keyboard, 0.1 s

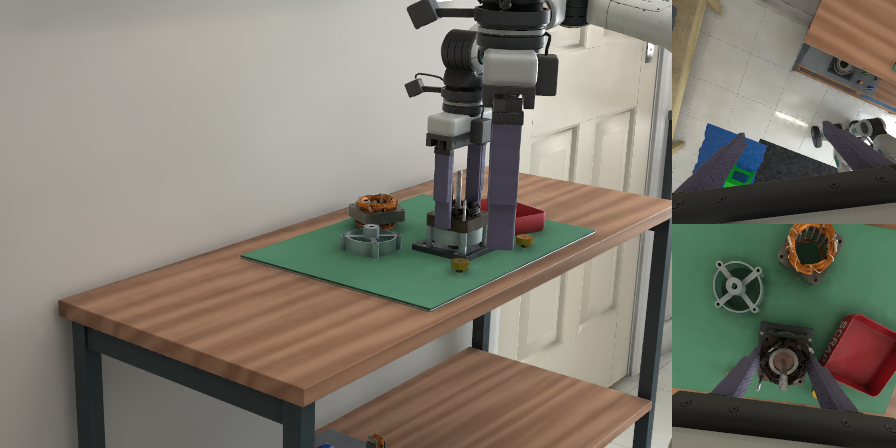R 200 481 1699, 0 100 0, 63 0 78, 75. L 166 299 1054, 0 100 0, 13 0 99, 128. Base. Camera 1343, 0 28 96, 100 -2 0

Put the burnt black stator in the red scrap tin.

R> r5 x10
